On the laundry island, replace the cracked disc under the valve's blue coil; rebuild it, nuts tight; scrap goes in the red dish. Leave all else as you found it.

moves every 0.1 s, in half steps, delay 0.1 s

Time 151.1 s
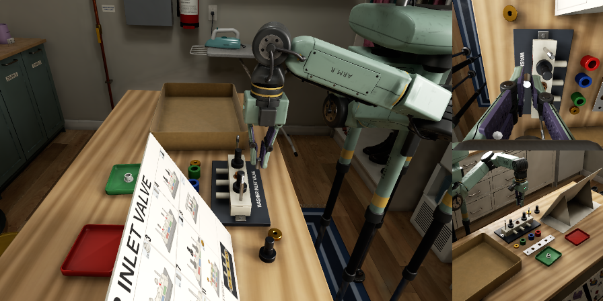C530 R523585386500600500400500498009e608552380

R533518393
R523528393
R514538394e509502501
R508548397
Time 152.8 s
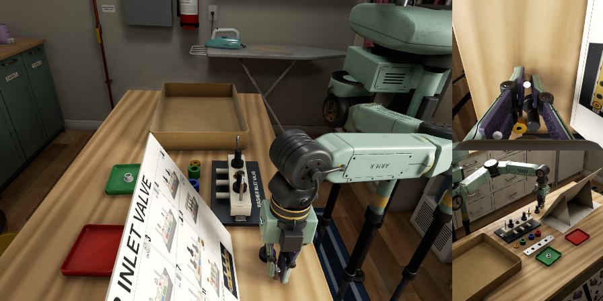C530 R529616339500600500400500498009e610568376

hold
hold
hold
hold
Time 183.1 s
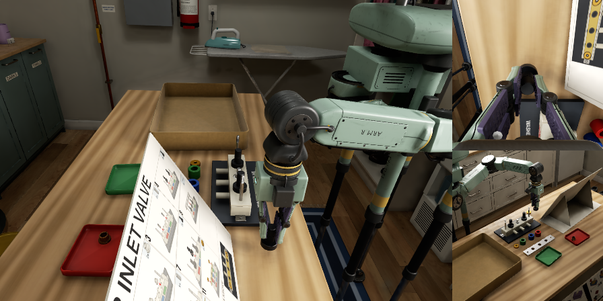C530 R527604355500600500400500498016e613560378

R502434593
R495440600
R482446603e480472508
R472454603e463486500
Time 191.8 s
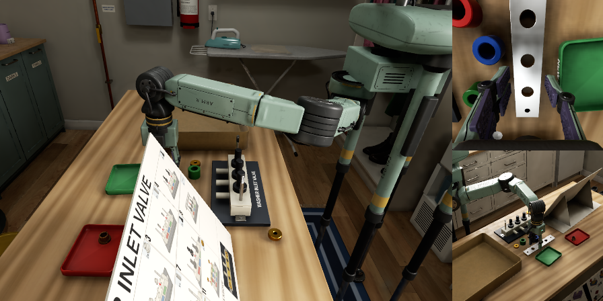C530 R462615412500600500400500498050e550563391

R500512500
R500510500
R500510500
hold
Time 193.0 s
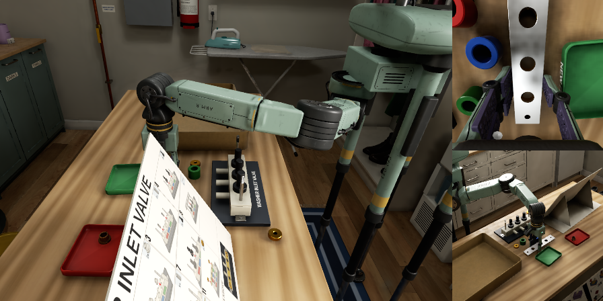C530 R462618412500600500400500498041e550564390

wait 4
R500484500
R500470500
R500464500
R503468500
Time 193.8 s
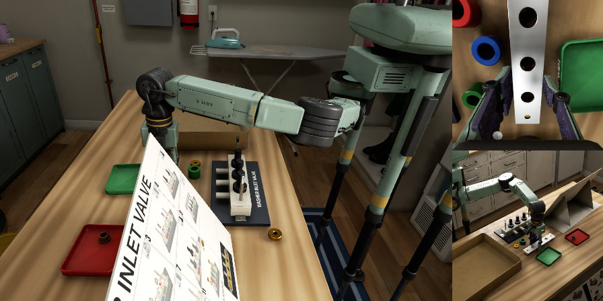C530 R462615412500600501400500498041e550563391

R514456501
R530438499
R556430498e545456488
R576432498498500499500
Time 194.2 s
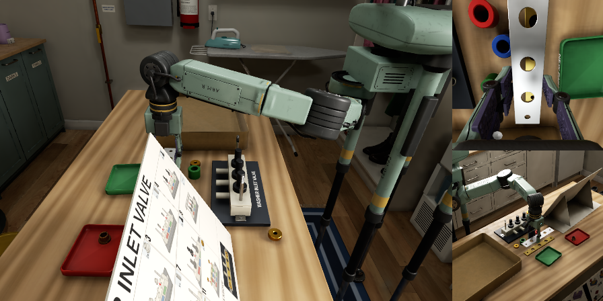C530 R465606412500600500400500498041e552558391

R588438497
R594446496
R601454496
R603464498
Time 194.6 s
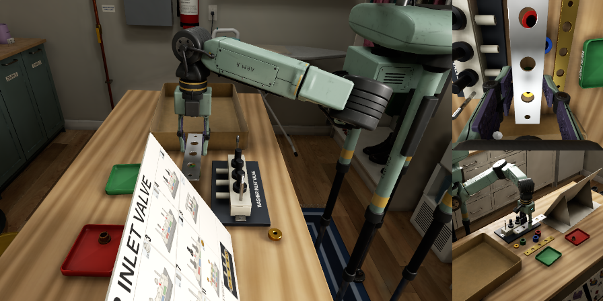C530 R486591411499600499400499498041e568550386

R606476497e588500477
R601486496e582514478
R580498498e567516482
R558508498e550512489
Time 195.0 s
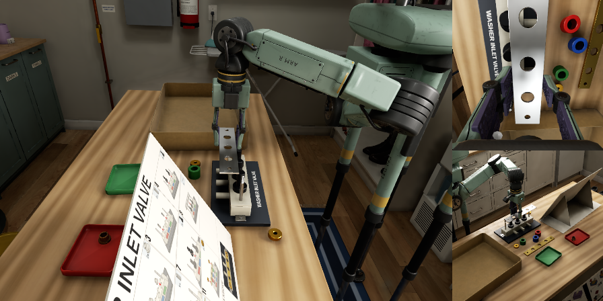C530 R505587411499600499400499498041e587549382

R530508499
hold
hold
hold
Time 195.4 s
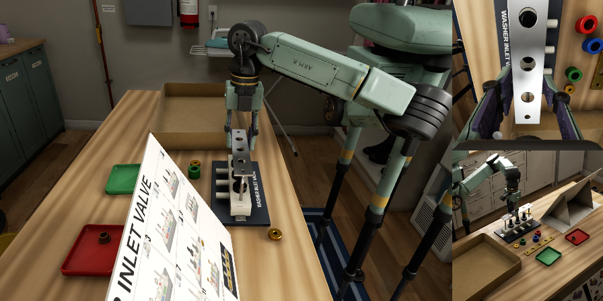C530 R512588411500600500400500498041e594551380

hold
R500500500
R500504500
R500508500
R500512500
R500512500
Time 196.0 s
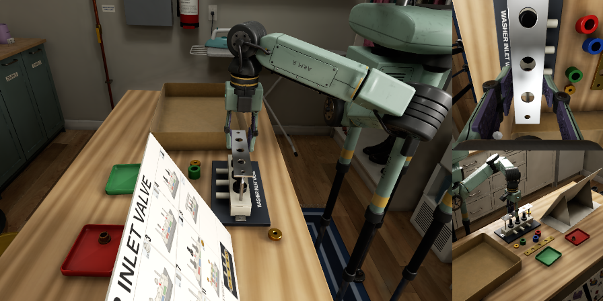C530 R512588411500600500400500498041e594551380

R501510498
R501510498
R500512500
R500512500
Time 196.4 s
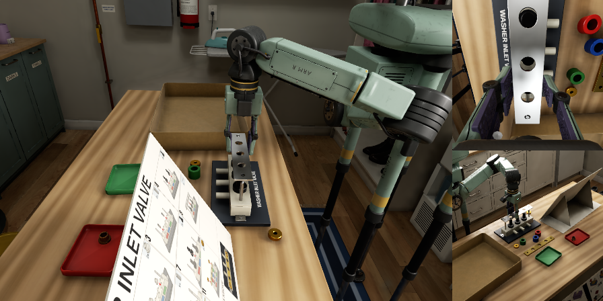C530 R512591411500600500400500498041e594552380

R500510500
R500510500
R500510500
R500510500
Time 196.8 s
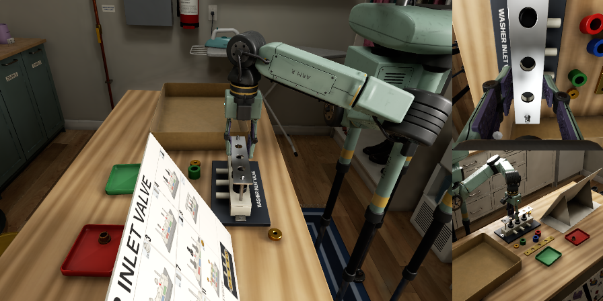C530 R512593411500600500400500498041e594554379

R500510500
R500512500
R500512500
R500510500
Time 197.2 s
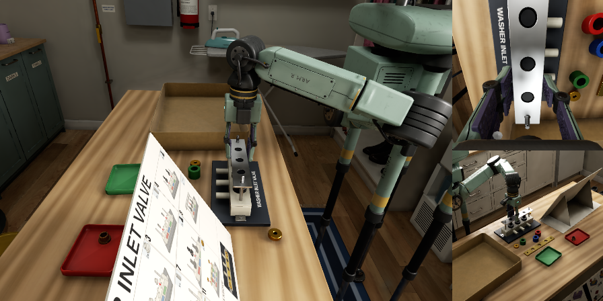C530 R512596411500600500400500498041e594555379

R500510500
R500510500
R500510500
R500510500
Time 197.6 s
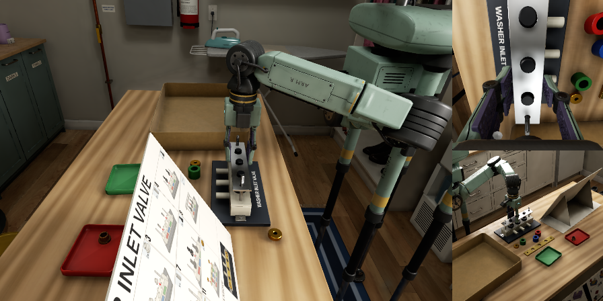C530 R512598411500600500400500498041e594556378

R500512500
R500512500
R500510500
R500510500
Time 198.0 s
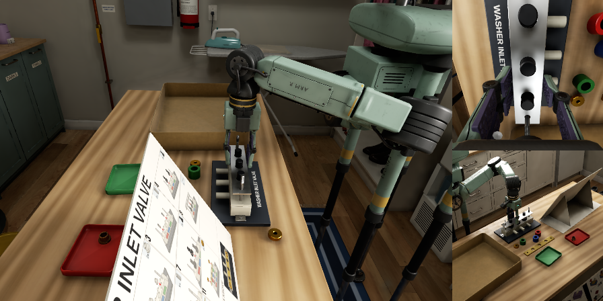C530 R512601411500600500400500498041e594557378

R500510500
R500510500
R500510500
R500510500
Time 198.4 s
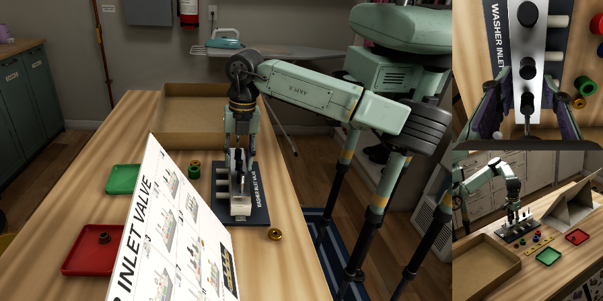C530 R512603411500600500400500498041e594558377

R500506500
hold
hold
R500502500500500500512
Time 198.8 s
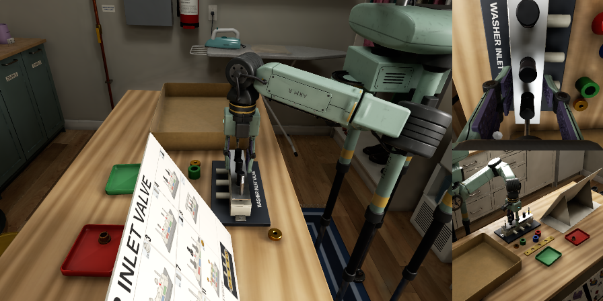C530 R512604411500600500400500498041e595559377

hold
hold
hold
hold
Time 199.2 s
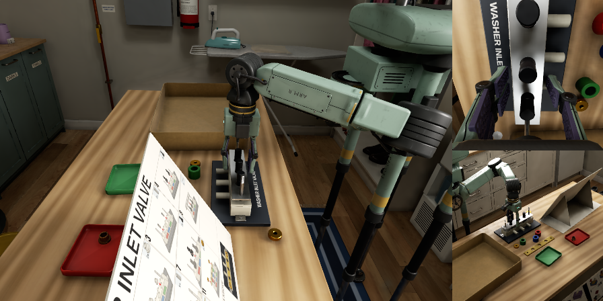C530 R512605411500600500400500498053e595559377

hold
R500488500
R500470500
R500452500
R500440500
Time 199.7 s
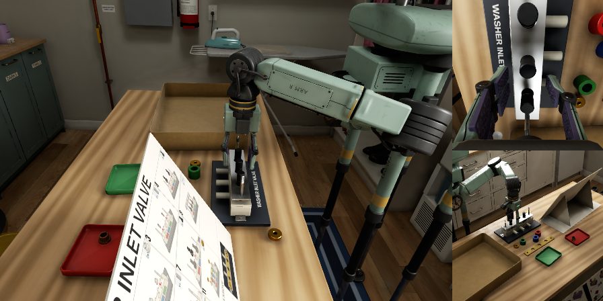C530 R512600411500600500400500498053e595558378

R492442494500500500493
R478452486
R455474473
R428496456
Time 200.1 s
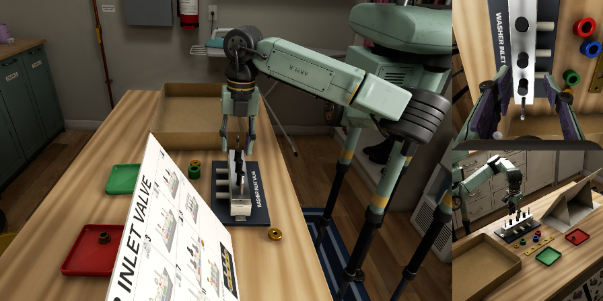C530 R509589409500600500400500498046e592553380

R414518445
R413540443
R421556448
R429570454
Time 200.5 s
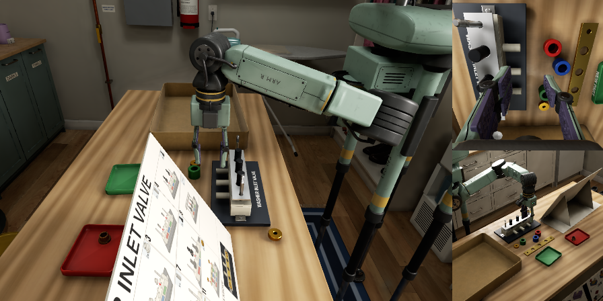C530 R492594398501600501400501498046e579555381

R444572465
R461564475
R478542486
R492520494
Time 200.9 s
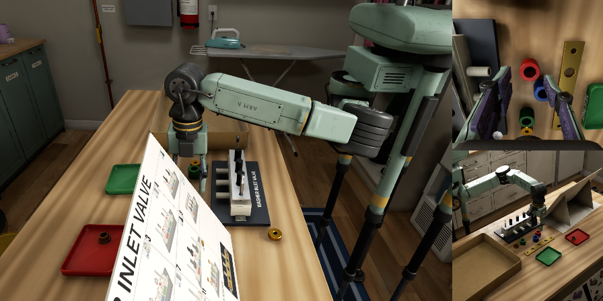C530 R482607391501600501400501498046e570562381

hold
hold
hold
hold
R500522500
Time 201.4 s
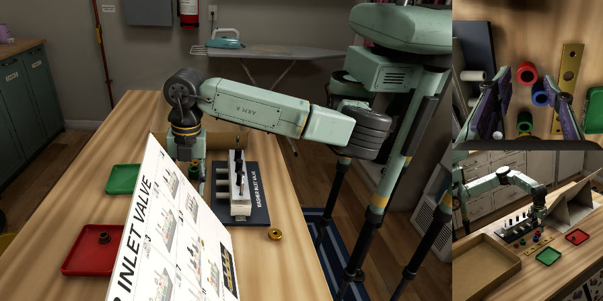C530 R481609391500600500400500498046e570563381

R500540500
R500542500
R500528500
R500514500
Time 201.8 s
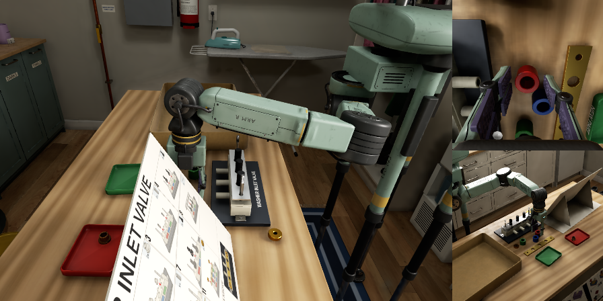C530 R481615391500600500400500498046e570566380

hold
hold
R500500500500500500482
hold
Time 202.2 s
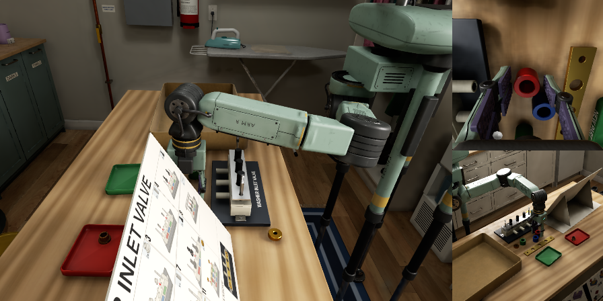C530 R481617390500600500400500498046e570567380

hold
hold
hold
hold
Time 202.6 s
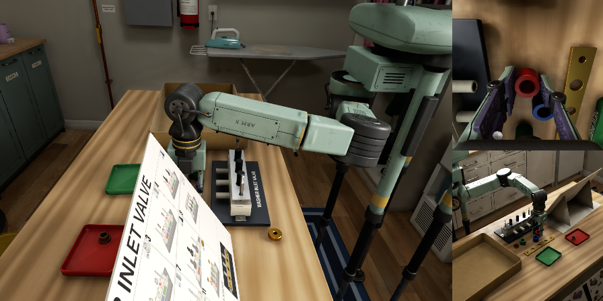C530 R481617390500600500400500498034e570567380

hold
hold
R500490500
R502478501
R513456502
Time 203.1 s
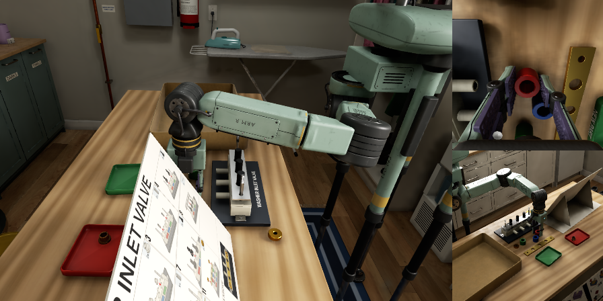C530 R481615390500600500400500498033e570567380

R527436500
R544420500
R559418500
R572420500
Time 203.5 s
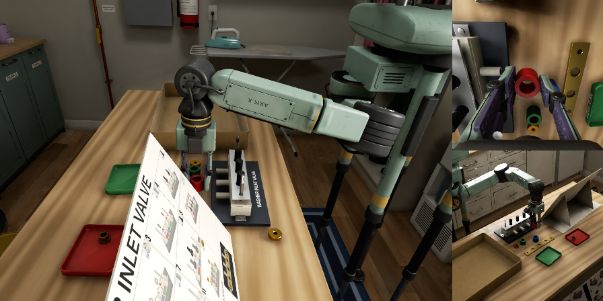C530 R488602391499600500400499498033e575561380

R579426500
R582448500e572472500
R579468500
R564492500
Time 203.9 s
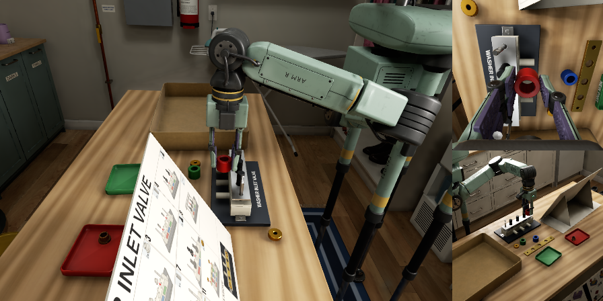C530 R505588391499600499400499498033e589554380

R544512500
R523516499
hold
hold
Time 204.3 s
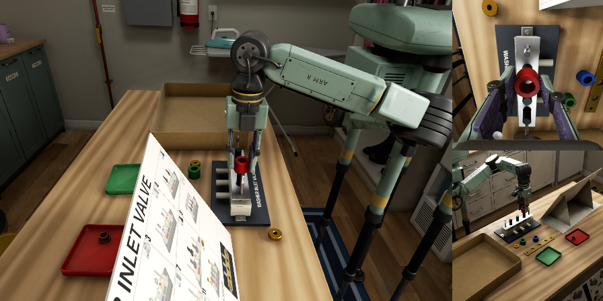C530 R513590391500600500400500498033e598554379

hold
hold
R500502500
R500506500
R500512500
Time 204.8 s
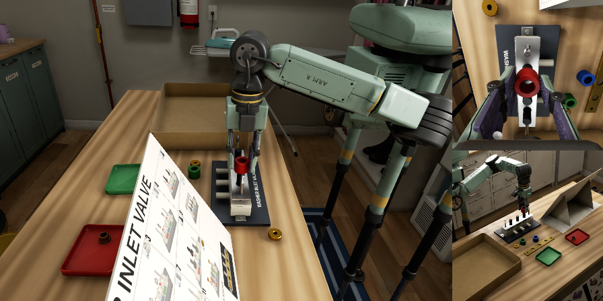C530 R513590391500600500400500498033e598554379

R500520500
R500536500
R500546500
R501538498
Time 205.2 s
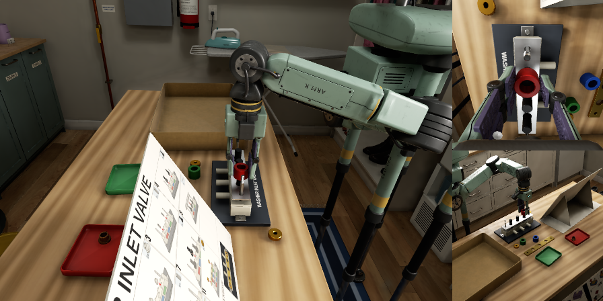C530 R513594391500600500400500498033e599557378

R501522498
hold
hold
hold
R500502500500500500513
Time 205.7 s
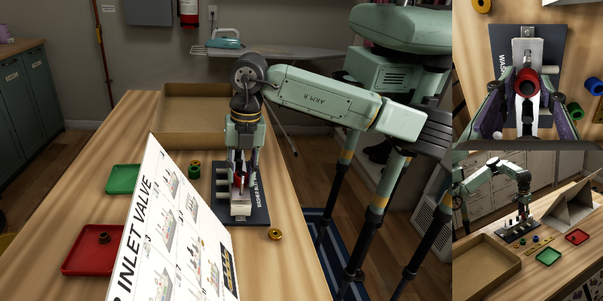C530 R513600391500600500400500498033e600560377

hold
hold
hold
hold
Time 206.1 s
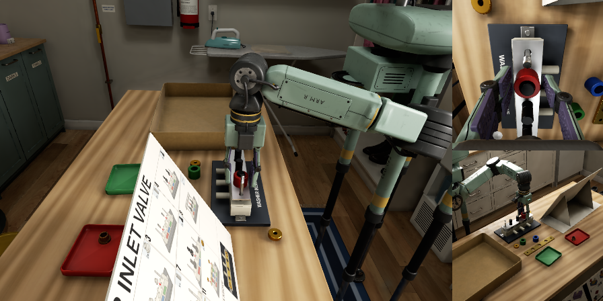C530 R513600391500600500400500498045e600560377

hold
R500482500
R500454500
R489442505500512500500
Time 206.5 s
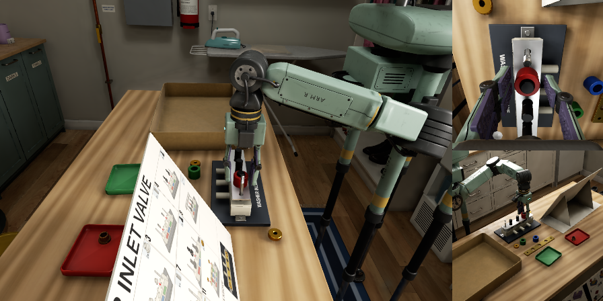C530 R513598391500600500400500498046e599559377

R471450509500530500500
R444472516500550500500
R414494524500564500500
R397518530500574500500e396506514
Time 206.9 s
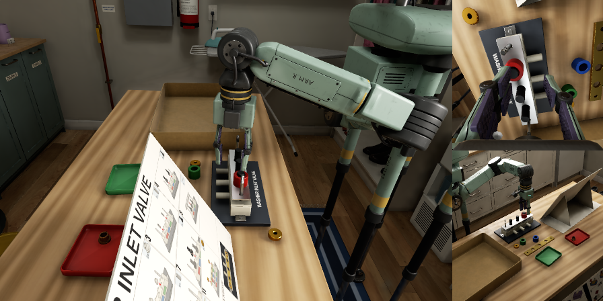C530 R507589392500600500402500517046e592556379

R396538531500578500500e406498521
R404554527499576502500e417512519
R414568524499576502500
R433572518499570502500
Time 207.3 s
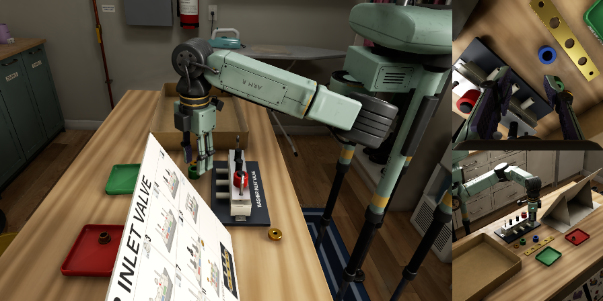C530 R483597399501600500430500572046e571557382

R455564512499560502500
R475542507500540503500
R490518503500518503500
hold
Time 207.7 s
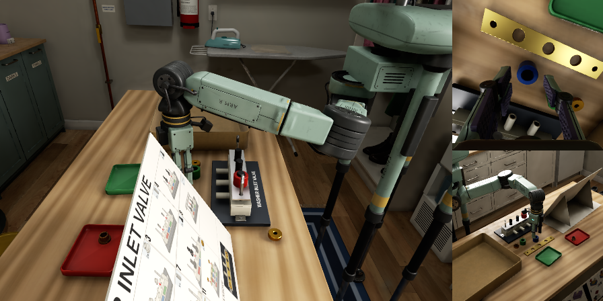C530 R475609401501600501461500592046e561565384

hold
hold
hold
R500522500
R500542500
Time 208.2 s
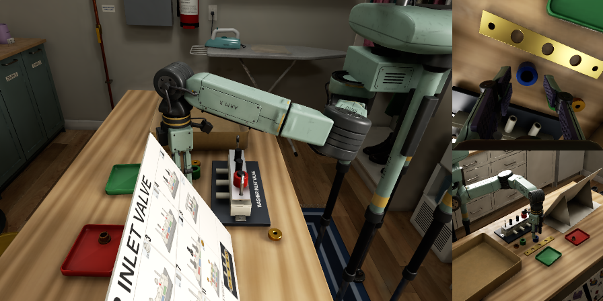C530 R475609401500600500462500592046e561566383

R501542498
R500526500
R502514501
hold
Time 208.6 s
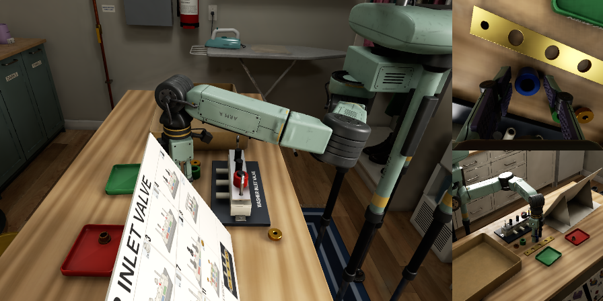C530 R475616401500600500462500592046e562569382

hold
R500500500500500500482
hold
hold
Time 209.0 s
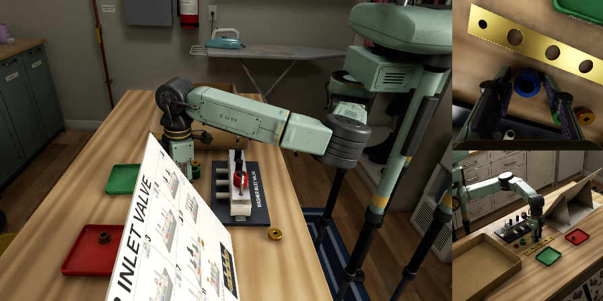C530 R475617401500600500462500592045e562570382

hold
hold
hold
hold
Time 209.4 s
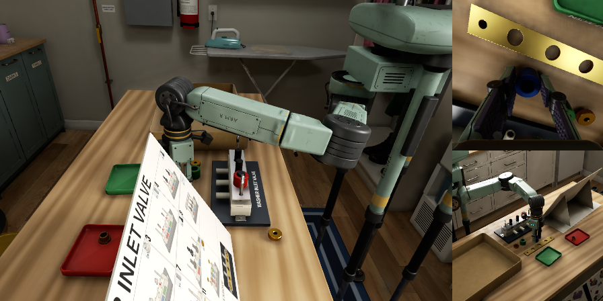C530 R475617401500600500462500592033e562570382

hold
R500490500
R503476500500498500500
R514452501500480500500
R533434502500460500500
